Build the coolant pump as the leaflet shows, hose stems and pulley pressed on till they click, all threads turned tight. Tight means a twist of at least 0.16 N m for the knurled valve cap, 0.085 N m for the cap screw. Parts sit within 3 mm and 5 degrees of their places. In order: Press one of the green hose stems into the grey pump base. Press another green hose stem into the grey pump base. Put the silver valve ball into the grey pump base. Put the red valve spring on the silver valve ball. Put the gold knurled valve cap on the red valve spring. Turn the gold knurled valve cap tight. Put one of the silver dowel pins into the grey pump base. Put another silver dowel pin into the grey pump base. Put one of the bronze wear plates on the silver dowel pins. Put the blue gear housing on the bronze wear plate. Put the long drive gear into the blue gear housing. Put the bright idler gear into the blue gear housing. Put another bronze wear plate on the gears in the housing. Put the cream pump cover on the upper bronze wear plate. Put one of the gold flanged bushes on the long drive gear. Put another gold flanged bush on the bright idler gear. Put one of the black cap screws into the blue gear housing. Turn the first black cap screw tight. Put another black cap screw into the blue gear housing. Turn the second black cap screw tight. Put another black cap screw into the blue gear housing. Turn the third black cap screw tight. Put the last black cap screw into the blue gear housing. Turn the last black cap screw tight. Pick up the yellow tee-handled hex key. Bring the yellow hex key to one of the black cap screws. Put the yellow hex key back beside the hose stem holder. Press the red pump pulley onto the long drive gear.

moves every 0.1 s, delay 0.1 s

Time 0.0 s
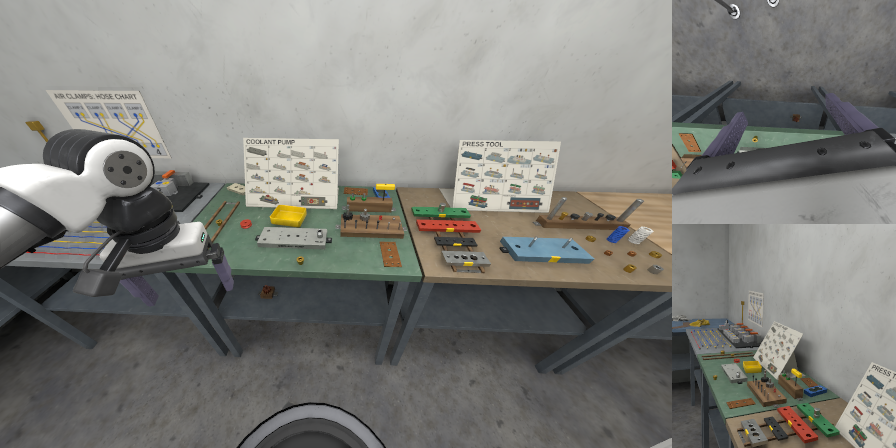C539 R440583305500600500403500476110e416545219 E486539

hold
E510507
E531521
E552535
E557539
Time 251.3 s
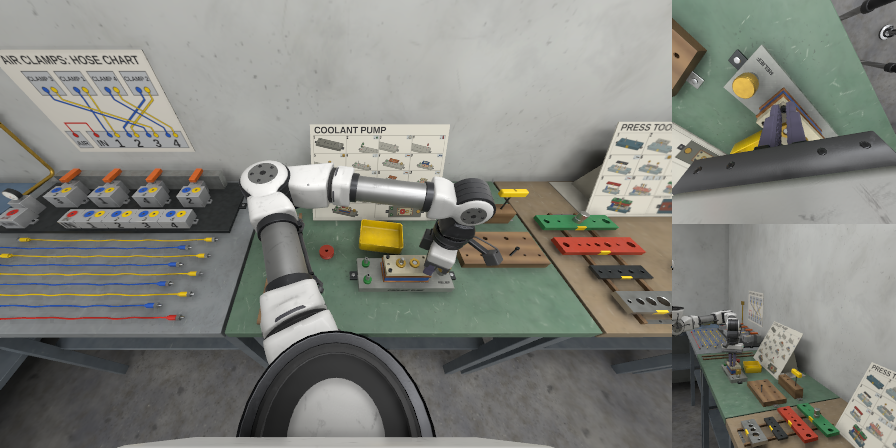C549 R559624320500600500443500418009e468568331 E500549

R501500499499560500500
R501500499500560500500
R501500499500560500500
R500500499500560500500
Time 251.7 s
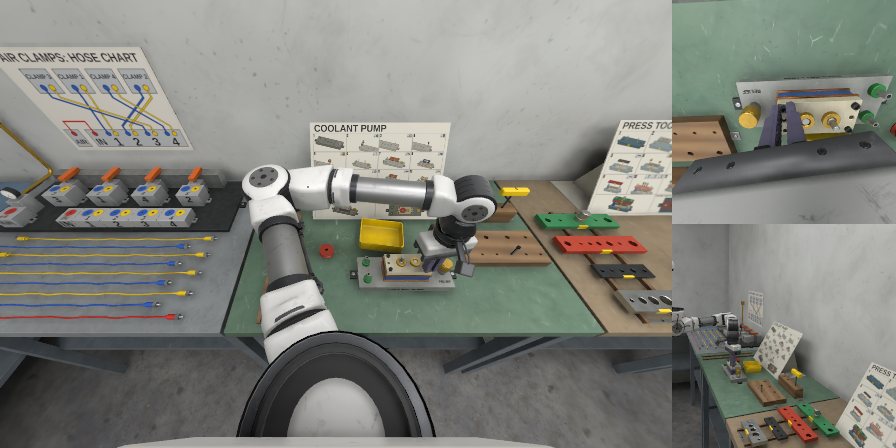C549 R559623320500600500400500504009e469571331 E500549

R500500499500560500500
R500500499500560500500
R500500500500560500500
R500500500500559500500
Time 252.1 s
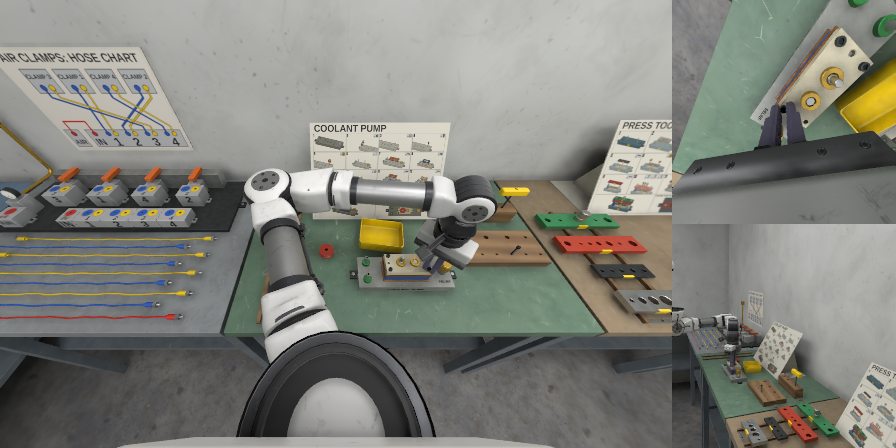C549 R559623320500600500440500580009e469574332 E500549

R500500500500556500510
R500500500500542500500
R500500500500525500500
R500500500500511500500
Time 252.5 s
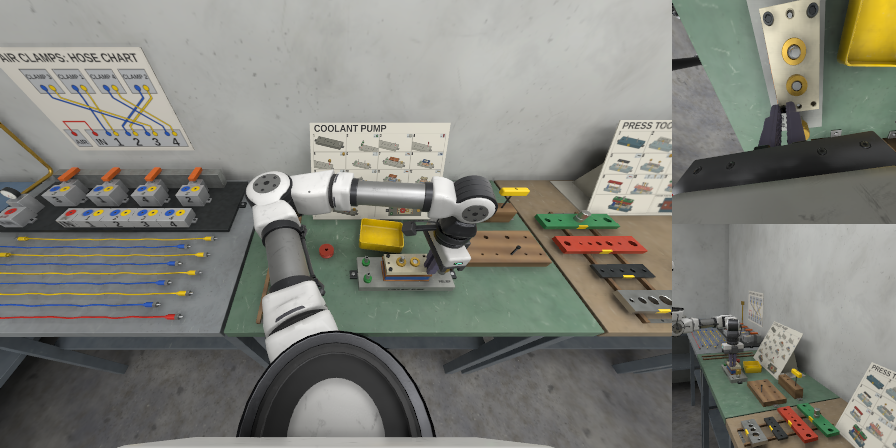C549 R559623320500600500496500600014e469575332 E500549

hold
hold
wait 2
R500500500500476500500
R500500500500451500500
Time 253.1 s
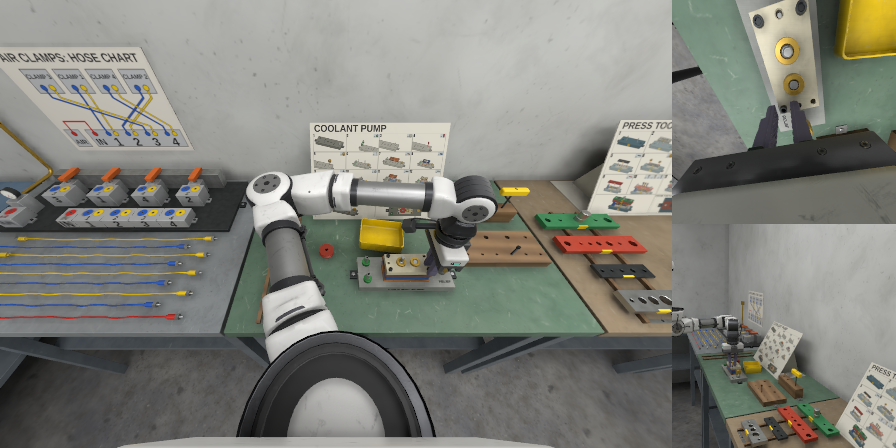C549 R559623320500600500497500600019e469574332 E500549

R499500500500442500500
R499500500500442500500
R500499500500442500500
R500499500500441500500
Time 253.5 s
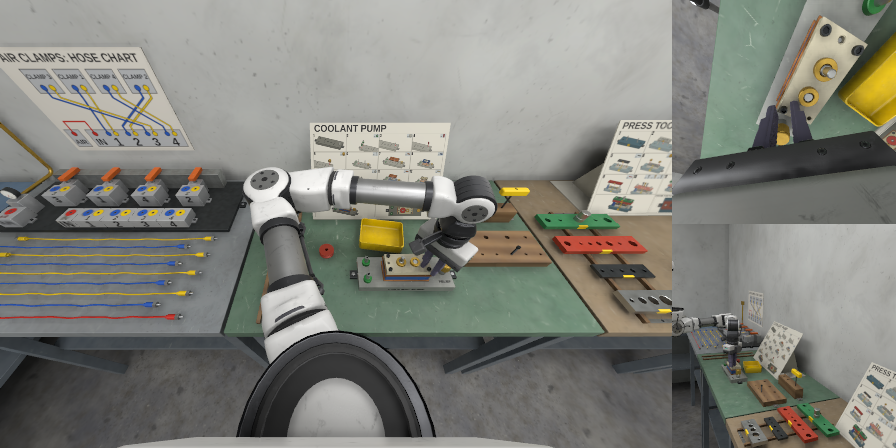C549 R559623320500600500430500572019e469572332 E500549

R500500500499441500500e499495499
R500500500499442500500
R500500500500442500500
R500500500500442500500
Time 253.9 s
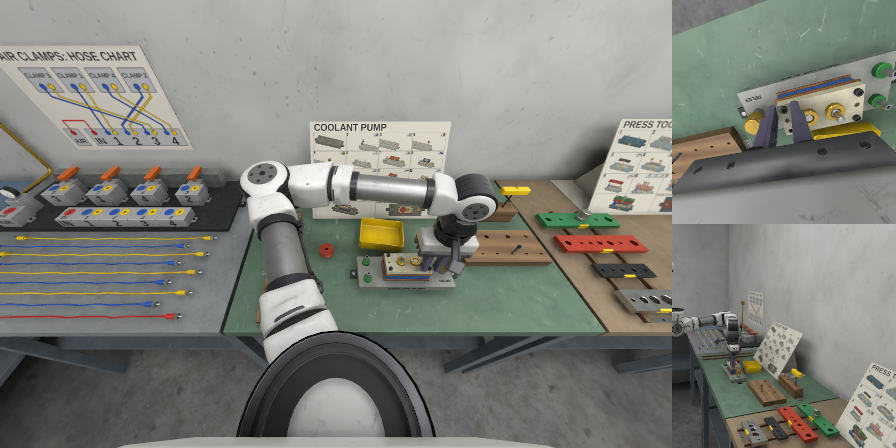C549 R559622320500600499400500493019e468568331 E500549

R500500499500441500500e499495500
R500500500500441500500
R500500500500442500500
R500501500500442500500
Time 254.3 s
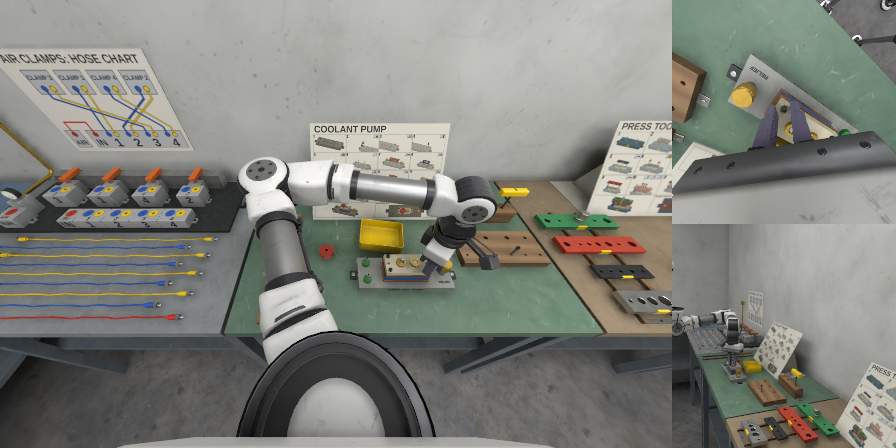C549 R559624320501600500451500413019e468565331 E500549

R500500500500442500500
R500500500500441500500
R500499500500441500500
R500500500500442500500
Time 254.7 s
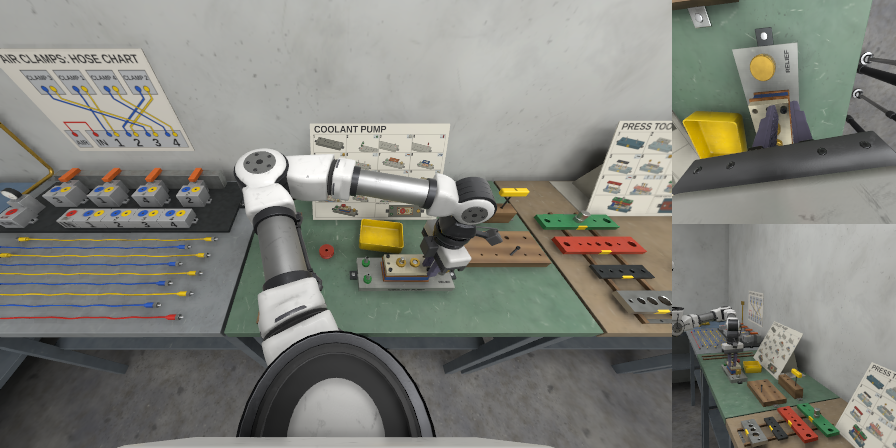C549 R559623320500600500525500403019e468561330 E500549

R500500500500442500500
R501500500500441500500
R500500500500441500500
R500500500500445500481
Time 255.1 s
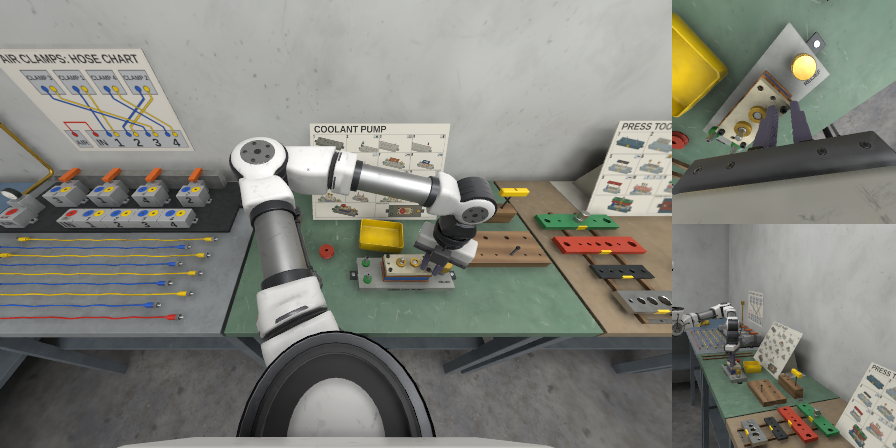C549 R559623320500600500594500467019e469554329 E500549

R500500500500460500500
R500500500500480500500
R500500500500513500500
R501500500500543500500e499514503
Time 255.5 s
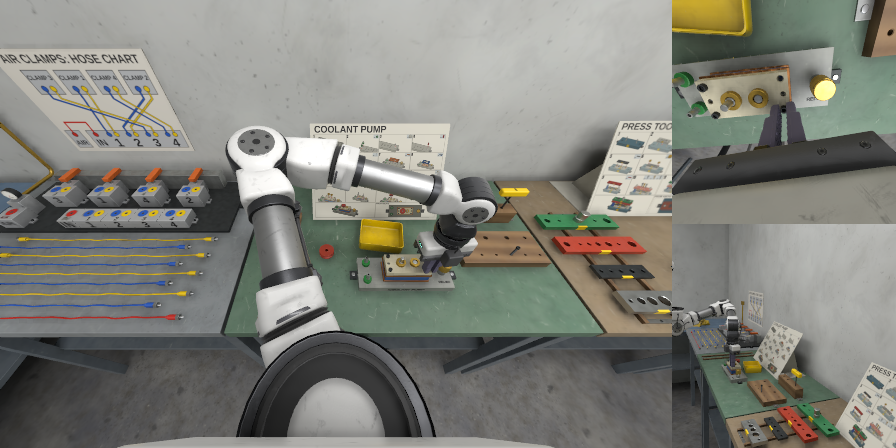C549 R559623320500600500599500512008e469551328 E500549

R501500500500556500500
R501500500500559500500
R500500500500559499500
R500500500500559499500
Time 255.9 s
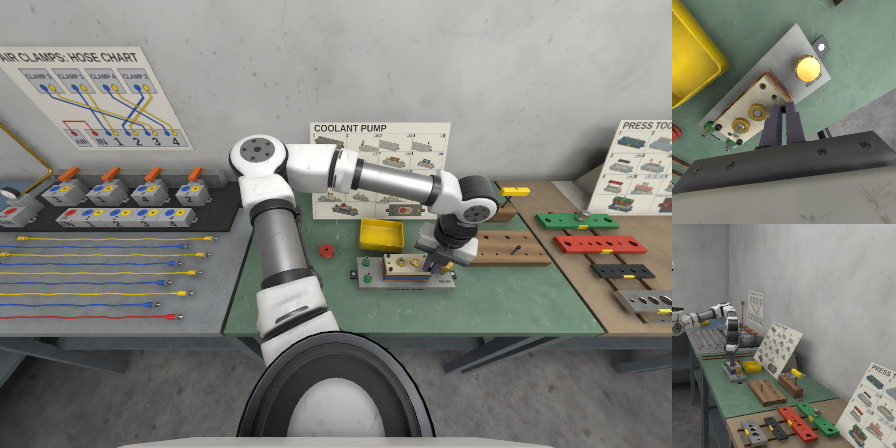C549 R559623320500600500577500436008e469557329 E500549

R500500500500559500500
R500500500500559500500
R500500500500559500500e500514502
R500500500500558500500
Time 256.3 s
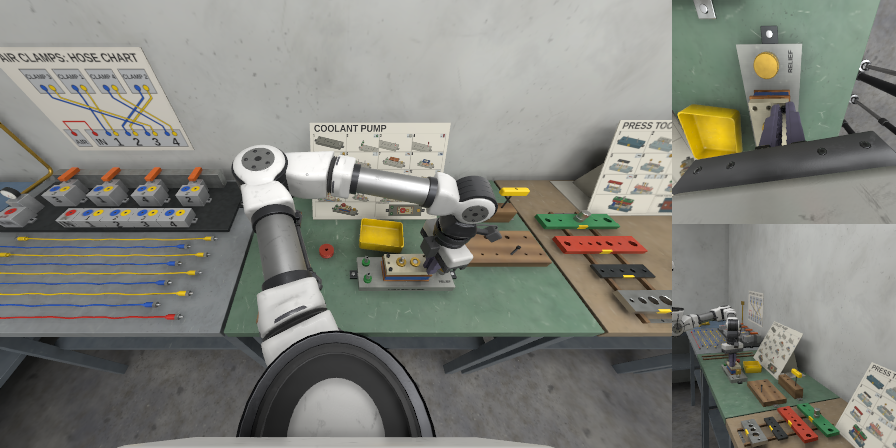C549 R559623320501600500500500400008e468562330 E500549

R500500500500558500500
R500500500500559500500
R500500500500559500500
R500500500500558500500
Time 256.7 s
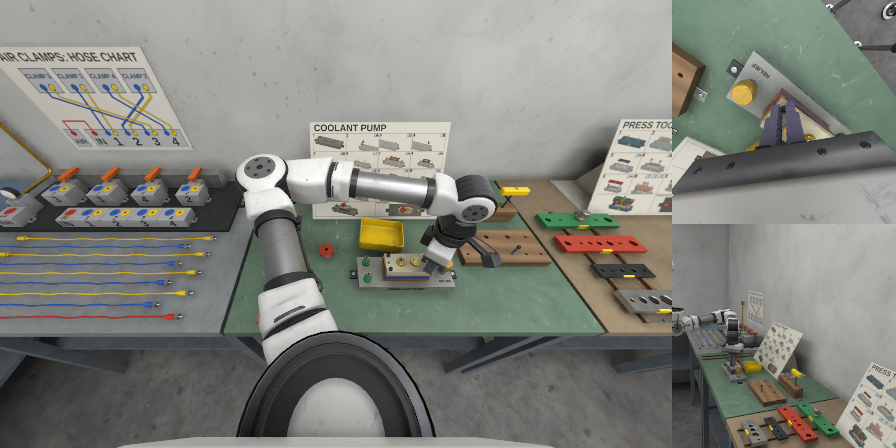C549 R559622320501600500431500428008e468565331 E500549

R500500500500558500500
R500500500500558500500e501511501
R500500500500559500500
R500500500500559500500
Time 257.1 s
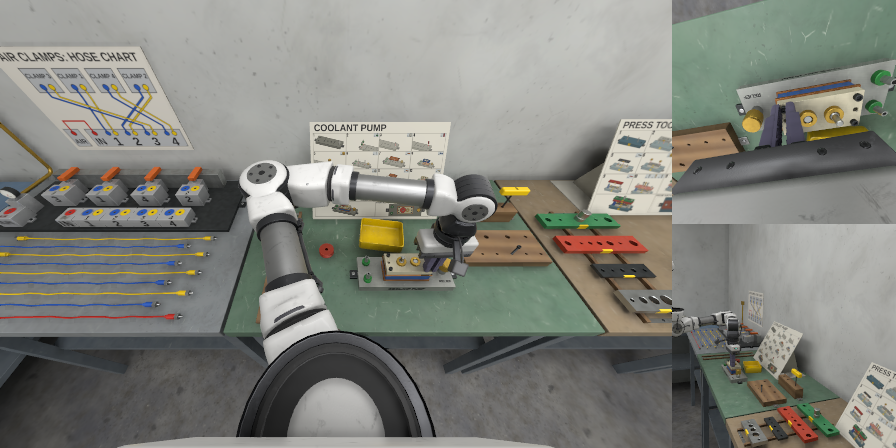C549 R559622320501600500402501517008e468569331 E500549

R500500500500558500500
R500500500500558500500
R500500500500559500500
R500500500500556500511
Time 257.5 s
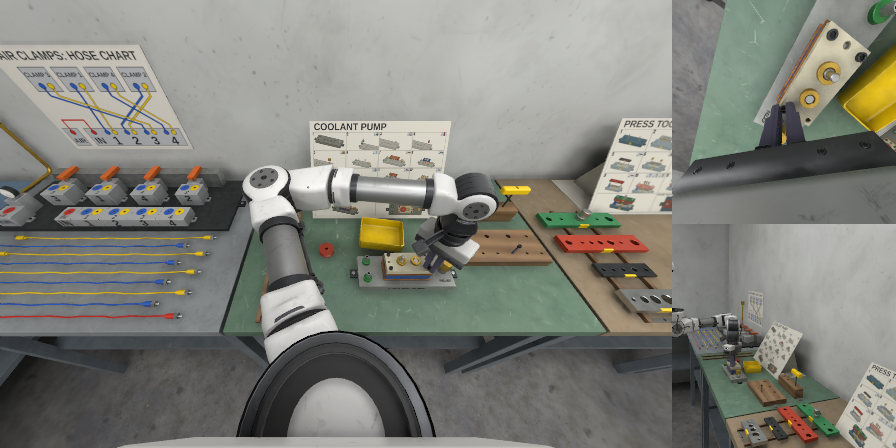C549 R559622320500600499450501586008e469572332 E500549

R500500500500542500500
R501500500500525500500
R500500500500512500500
R500500500
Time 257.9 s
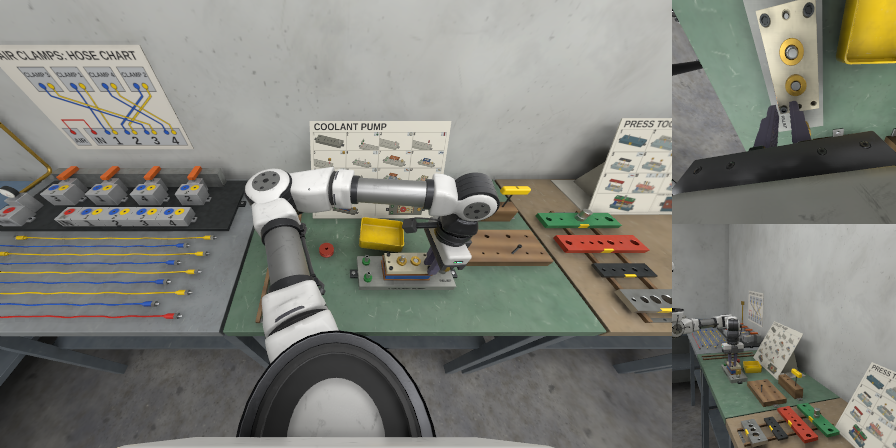C549 R559622320500600499500501600019e469573332 E500549

hold
hold
hold
hold
R500495500
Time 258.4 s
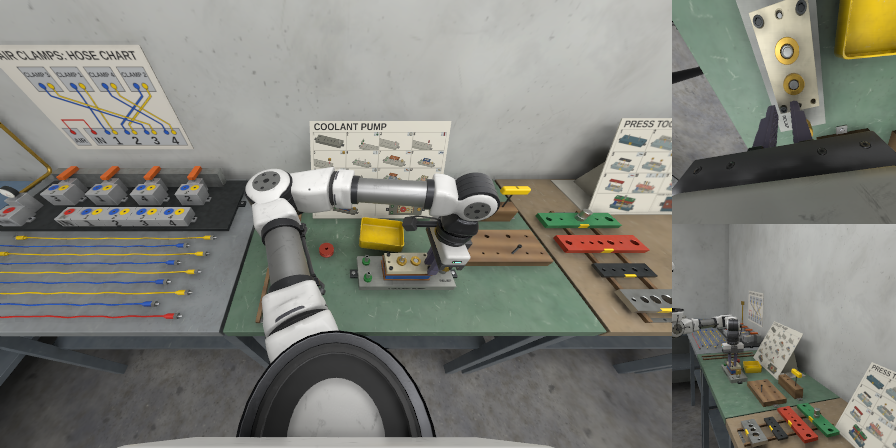C549 R559622320500600499502501600019e469573332 E500549

R502490501500497500505
R513486504500483500500
R525485507500468500500
R536489510500458500500
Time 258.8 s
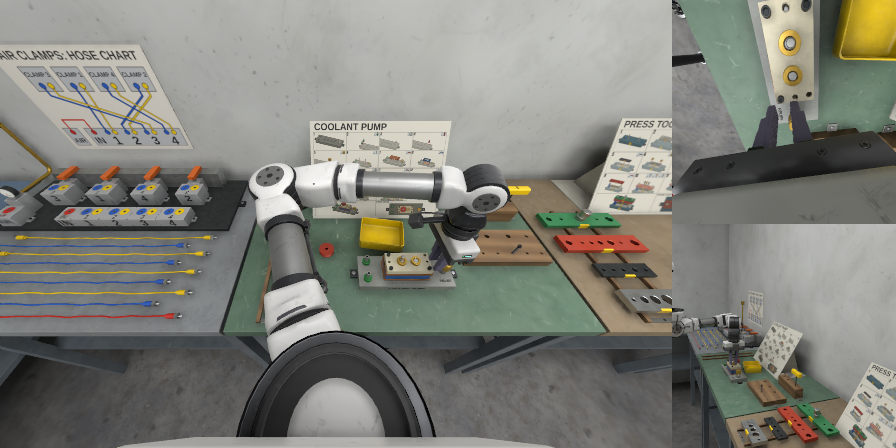C549 R565616322500600499477501597024e475569333 E500549

R543493512500452500500
R546496512500450500500
R545498512501450500500
R545500512501450500500
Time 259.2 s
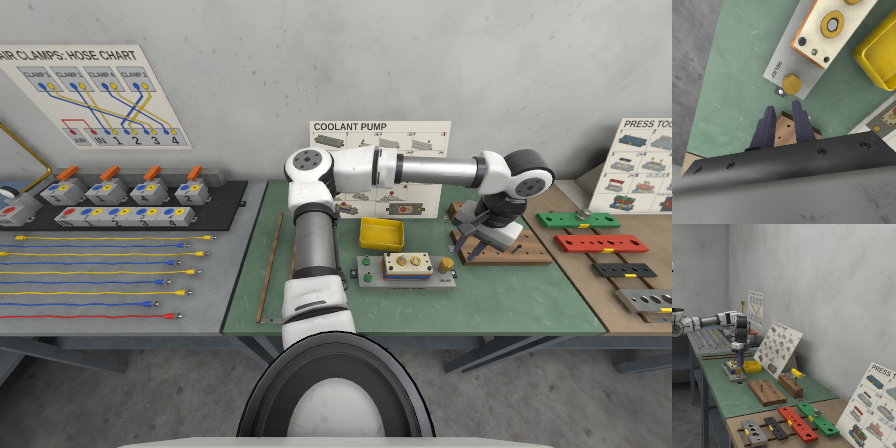C549 R584614327500600499418500558024e493563336 E500549

R546501512500450499500
R546502513500451499500
R545503513500451500500
R545504512501450500500
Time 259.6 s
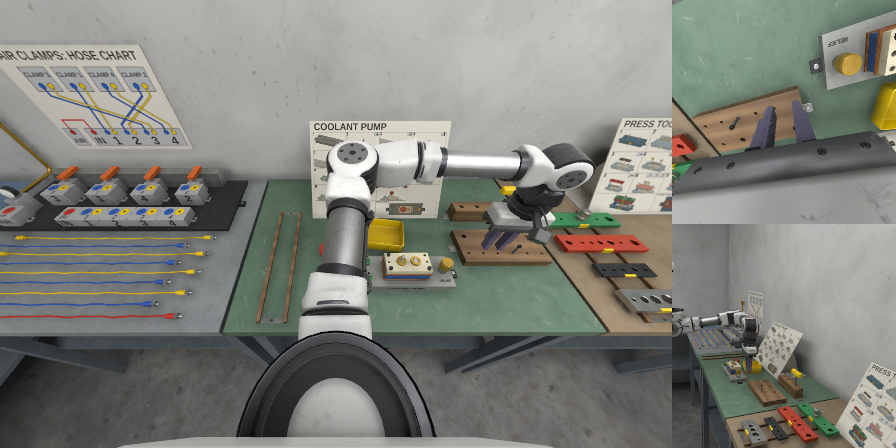C549 R601614332500600499400500496024e507561336 E500549

R545506512501450500500
R543507512501450499500
R540509511501451499500
R530511509500456499500
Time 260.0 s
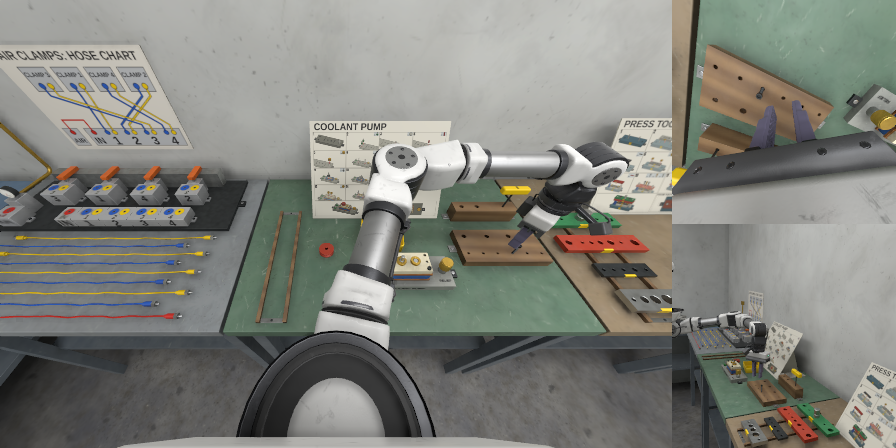C549 R622617337500600500436500423024e531561331 E500549

R520511506500465500500
R509508503500479500500
hold
hold
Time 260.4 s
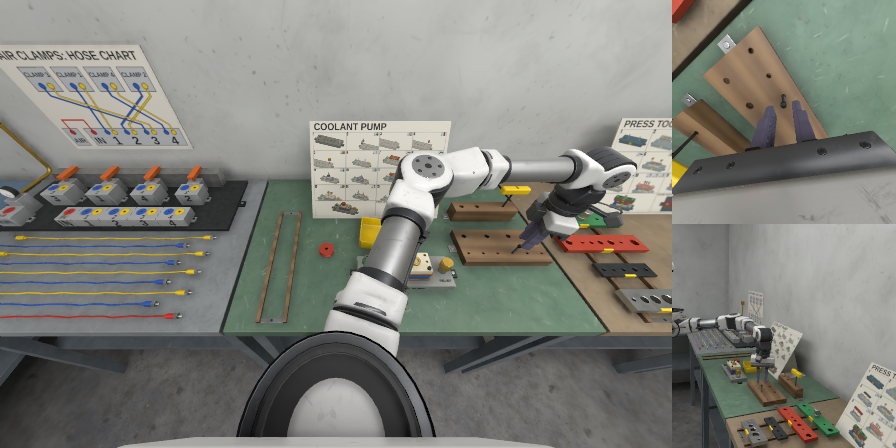C549 R628620339500600499465499406024e537562329 E500549

hold
R500504500
R500508500501500500500
R499511500
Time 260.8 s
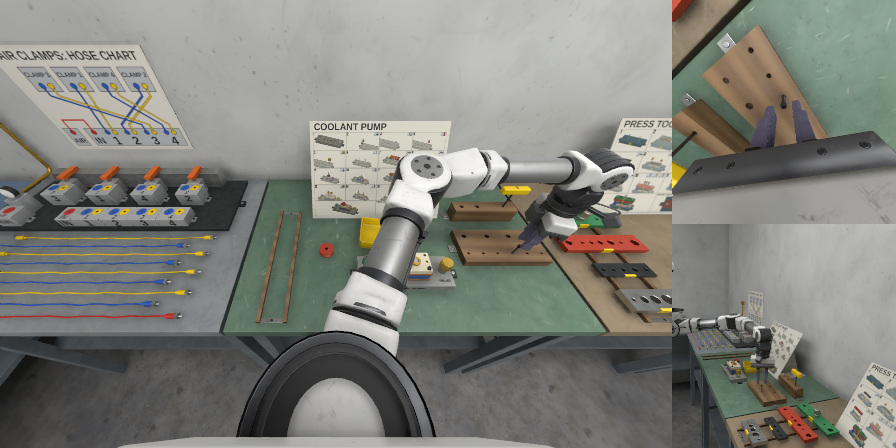C549 R628622339501600500465500406024e537563329 E500549

R499510500500500500476
R500506501
hold
R500500500
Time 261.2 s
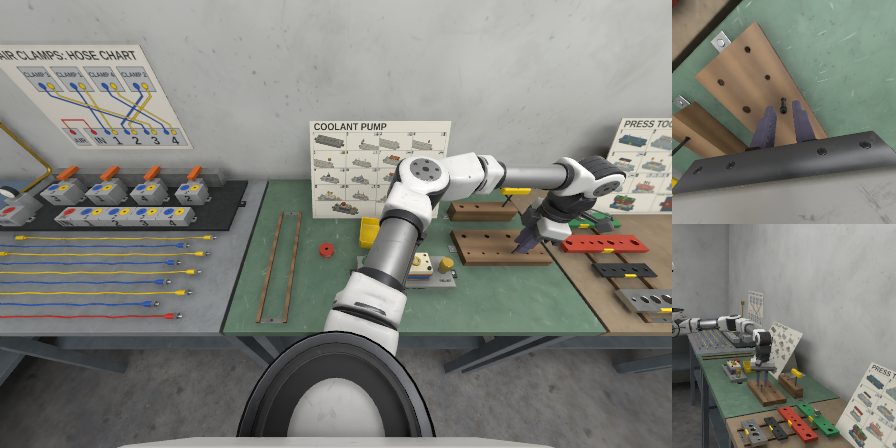C549 R627625339501600500465500406024e536564329 E500549

hold
hold
R500497500
R500484500
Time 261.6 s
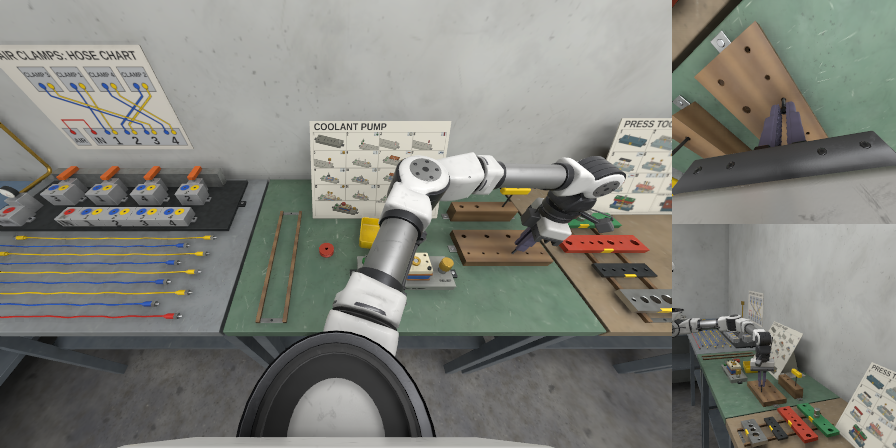C549 R627625339501600500465500406008e536564329 E500549

R498470500500497500500
R486468498500482500500
R471474496500465500500
R459480495500453500500
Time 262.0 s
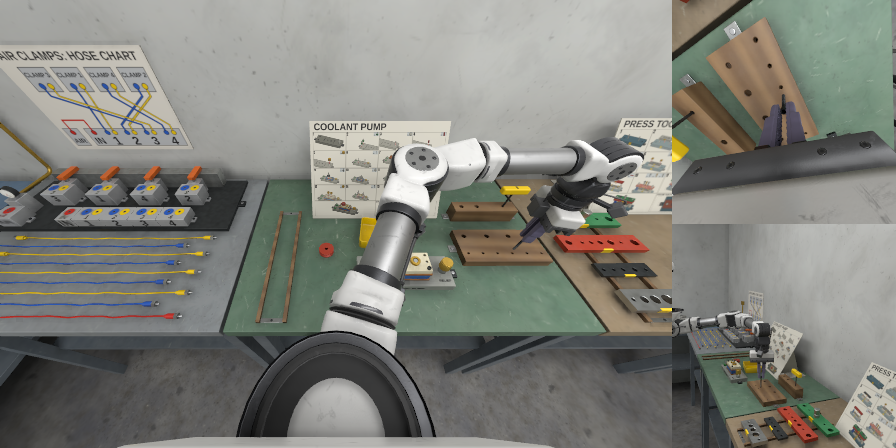C549 R623614338501600500483500401008e534559329 E500549

R451484494500447500500e451484510
R448488493499445500500e448484507
R447490493499445500500e448478501
R447491493499445501500e449481498
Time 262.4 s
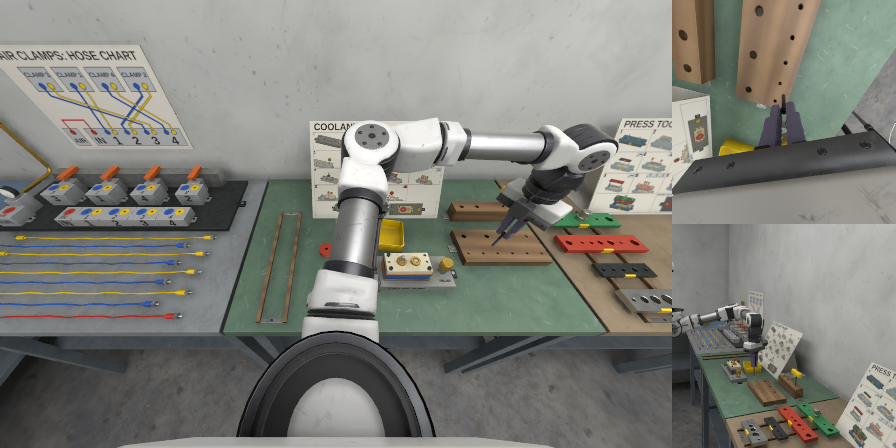C549 R602607336501600501557500418008e513551333 E500549

R446493492499444501500e448494499
R446495493499444500500e447498497
R446496493499444500500e448501494
R448497493499445501500e450497490
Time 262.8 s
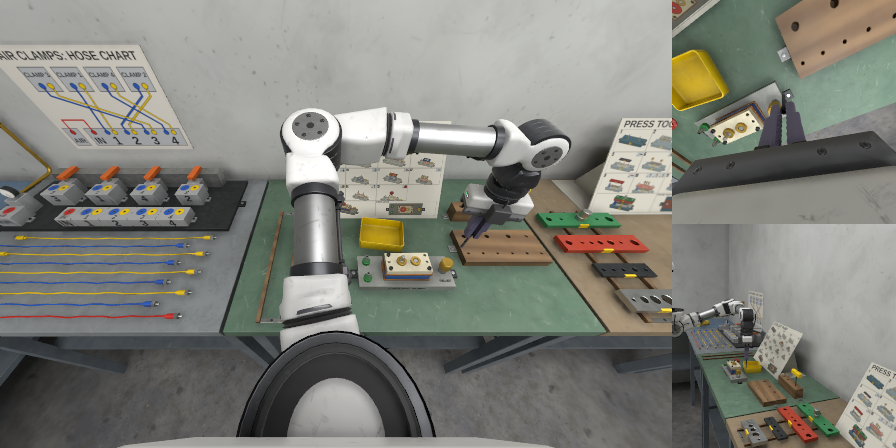C549 R577604332501600500600499498008e485546331 E500549

R452501494499446501500e455504490
R463505495499451501500e465505491
R475508497500460500500e476502492
R488505499500477500500e489498495
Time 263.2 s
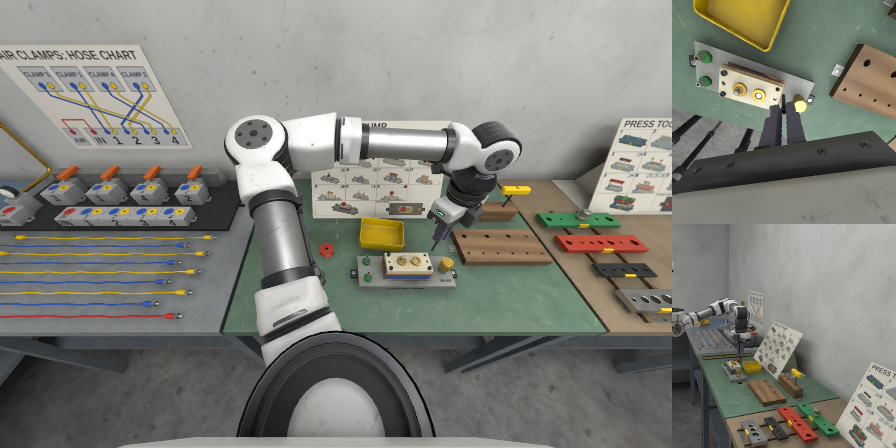C549 R560606330500600500577500564008e469547326 E500549

Re497498498
R500500500
R500500500500500500500
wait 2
R500505500
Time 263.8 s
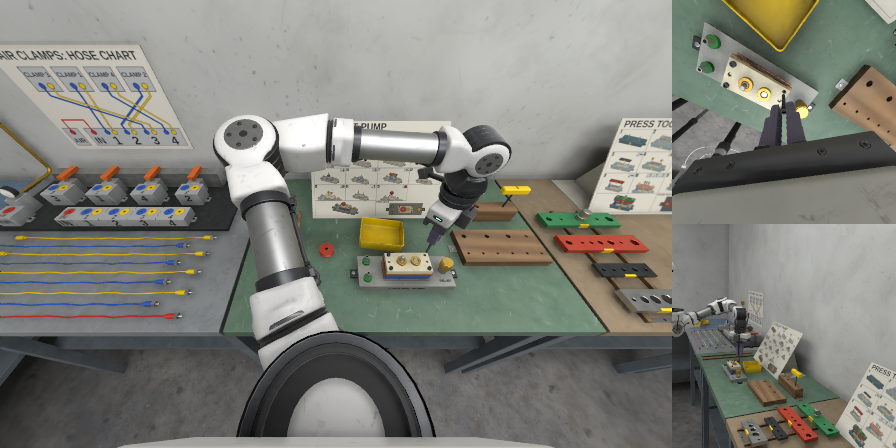C549 R559606330500600499572500569008e468546326 E500549

R500510500
R500513500
R500514500
R500516500
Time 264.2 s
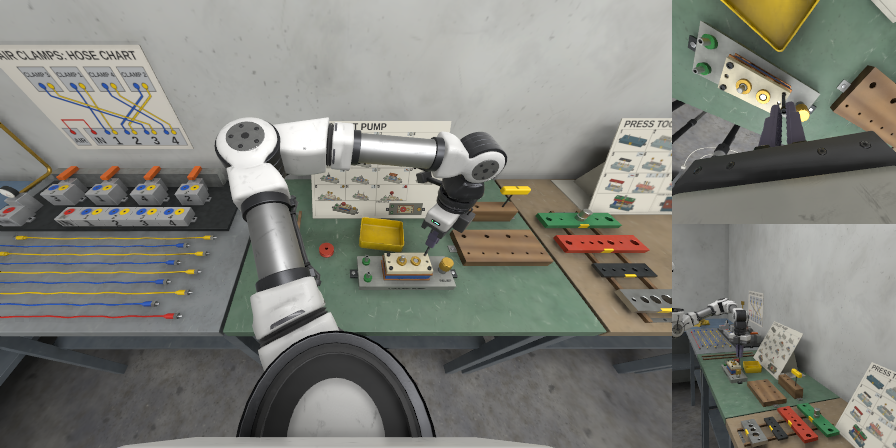C549 R559610330500600499572500569008e468548327 E500549

R500518500
R500519500
R500518500
R500514500
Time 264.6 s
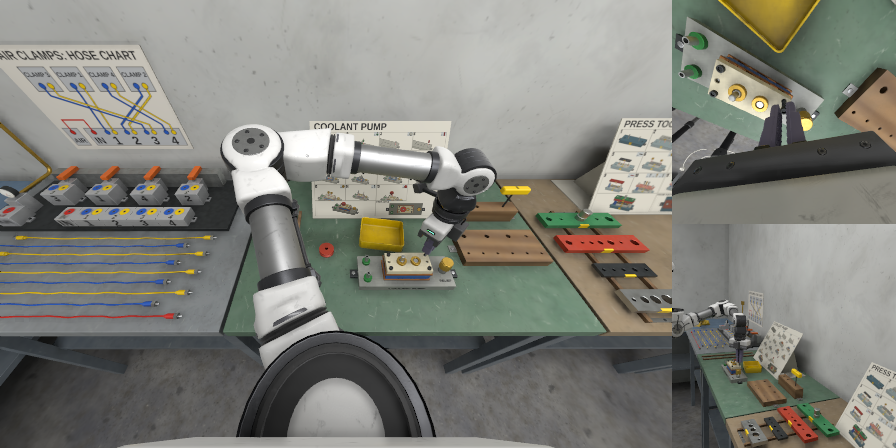C549 R559617330500600499572500569008e468551328 E500549

R500509500
R500504500
hold
hold
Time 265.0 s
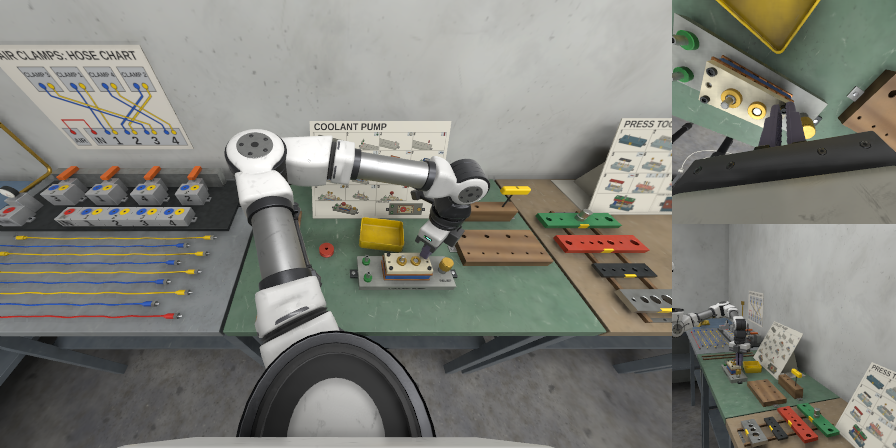C549 R559621330500600500572500569008e469552328 E500549

R500501500500524500500
R500501500500548500500
R500502500500558500500e500517504
R500502500500559500500
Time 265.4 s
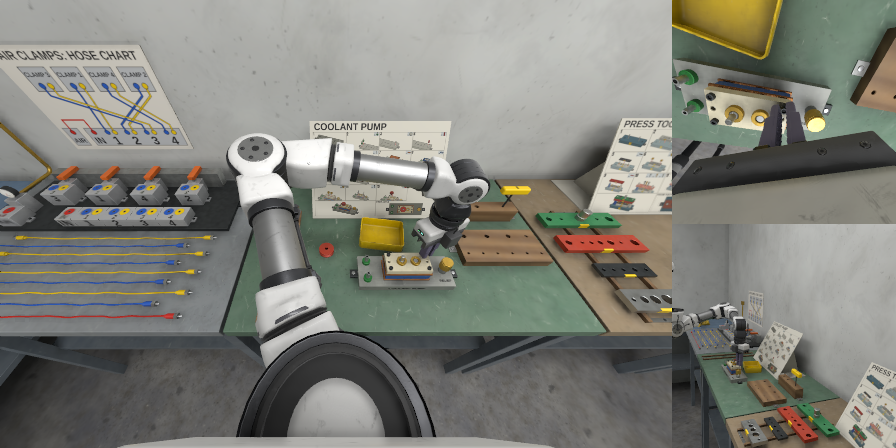C549 R559621330500600500598500520008e468556329 E500549

R500502500500559500500
R500501500500558500500
R500501500500558500500
R501501500500559500500
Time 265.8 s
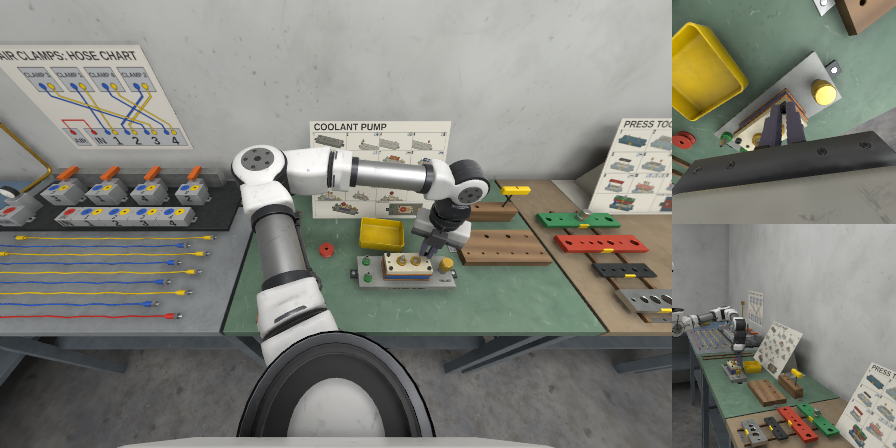C549 R559621330500600500585500447008e468560330 E500549

R501501500500559500500
R501501500500559499500e499513501
R500501500500559499500
R500501500500559500500
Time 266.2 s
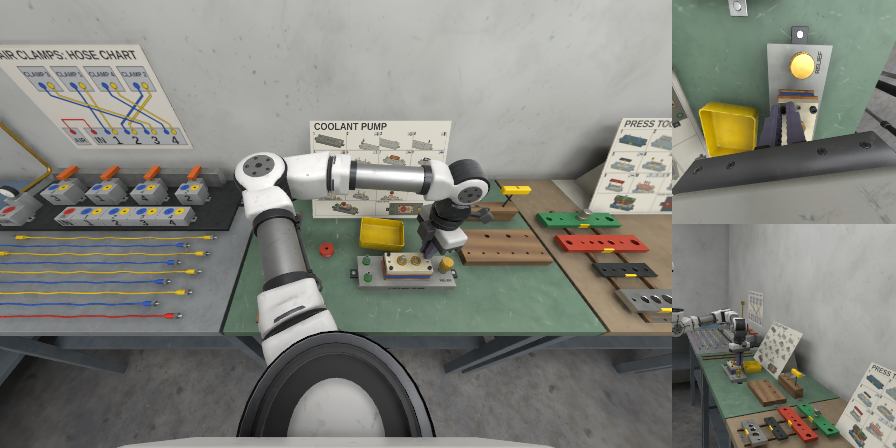C549 R559621330501600500504500400008e468565330 E500549

R501501500500559500500
R501501500500559500500
R500502500500559500500e501511501
R500502500500559500500
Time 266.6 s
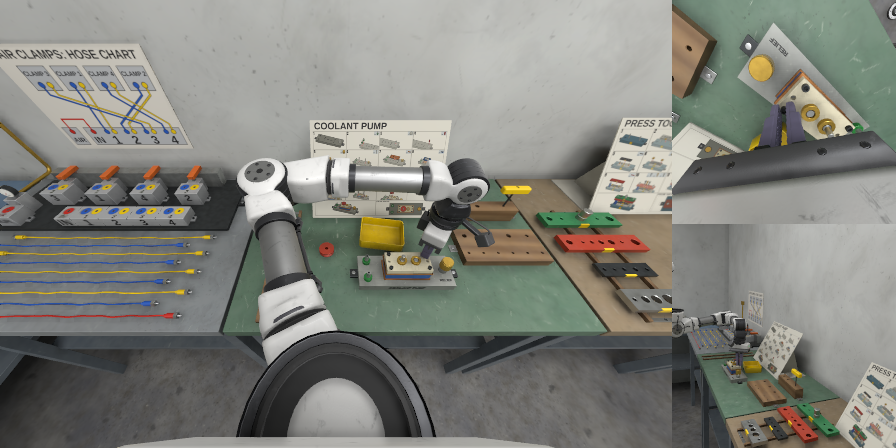C549 R559621330501600500434501425008e468567331 E500549

R500501500500559500500
R500501500500559500500
R500501500500559500500
R500502500500559500500
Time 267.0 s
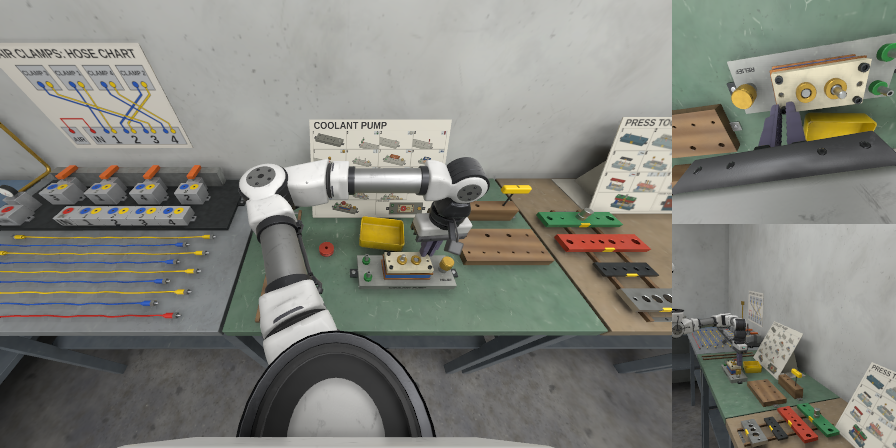C549 R559620330501600500401501514008e468571331 E500549

R500501500500558500500
R500501500500558500500
R500501500500559500500e502509501
R500502500500556500511
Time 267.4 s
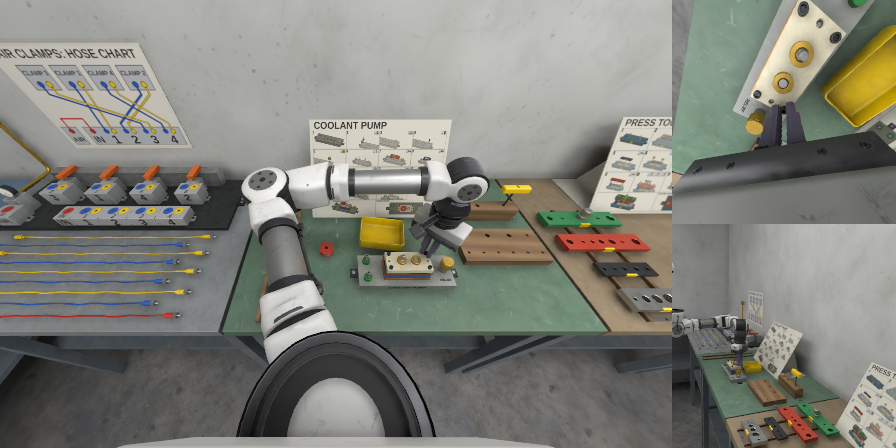C549 R559621330501600499446501584008e468574332 E500549

R500501500500542500500
R500501500500525500500
R500501500500511500500
hold
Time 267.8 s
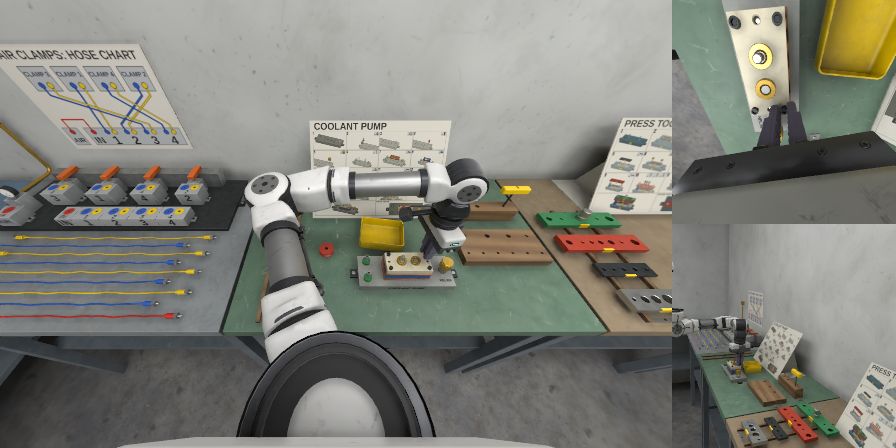C549 R559621330501600499486501599019e469575332 E500549

hold
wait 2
R500500500500475500500
R500500500500451500500
R500500500500442500500
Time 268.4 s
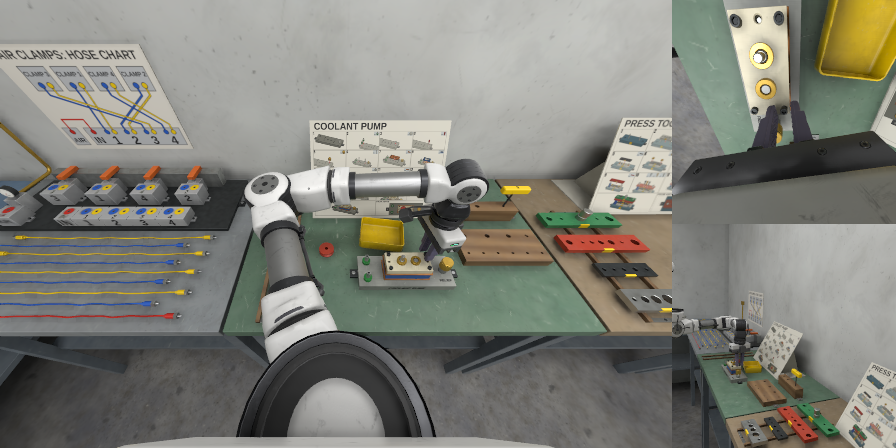C549 R559621330501600499472501596019e468575332 E500549

R500499500500441500500e500498500
R500499500500440500500
R500500500500441500500
R500500500500441500500
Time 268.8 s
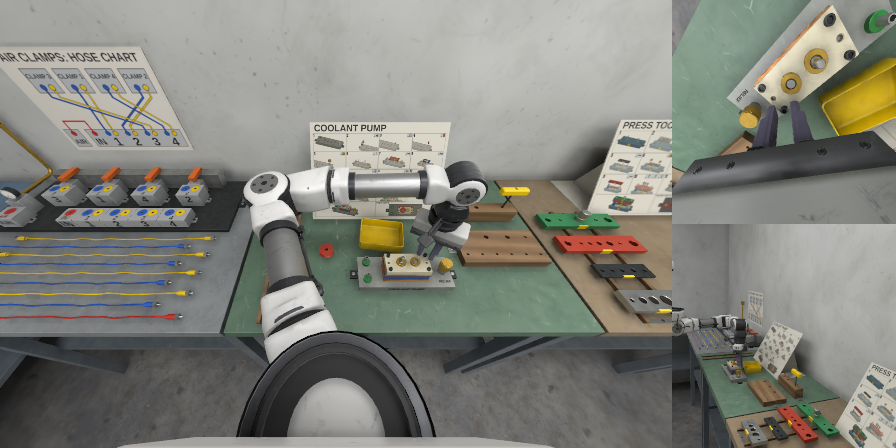C549 R559623330501600500405501530019e468574331 E500549

R500499500499441500500
R499500500499440500500
R500500500500440500500
R500500500500441500500
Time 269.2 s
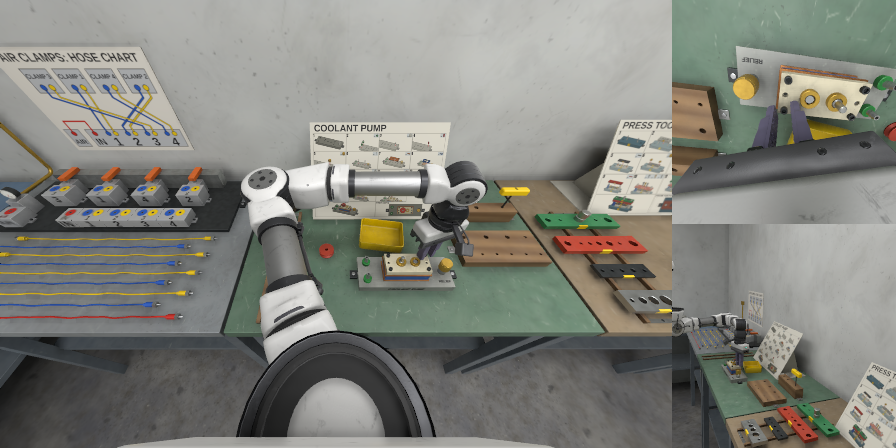C549 R559622330501600499417500445019e468570331 E500549

R500500500500441500500
R500500500500441500500
R500500500500441500500
R500500500500441500500
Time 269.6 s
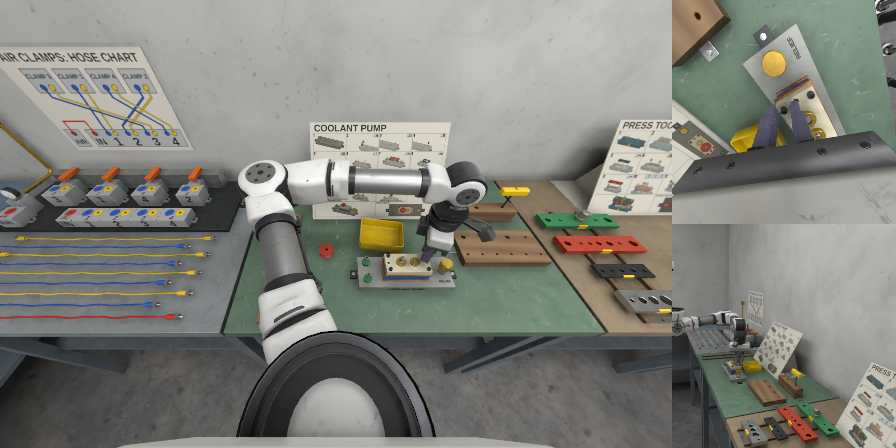C549 R559622330501600500489500401019e468566331 E500549

R500500500500440500500
R500500500500440500500
R500500500500441500500e500492498
R500500500500441500500
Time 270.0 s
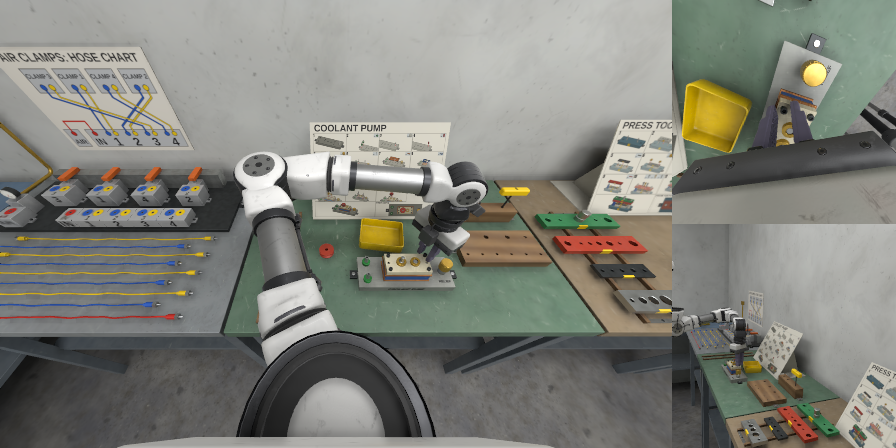C549 R559622330500600500562500422019e468563330 E500549

R500500500500441500500
R500499500500441500500
R500500500500441500500e502489498
R501500500500440500500
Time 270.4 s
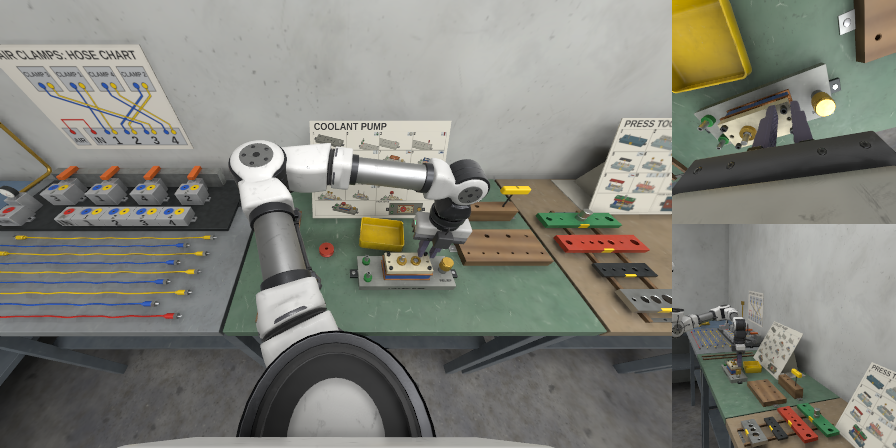C549 R559621330500600500600500509019e468556329 E500549

R500500500500443500481
R500500500500459500500
R500500500500480500500
R500500500500514500500
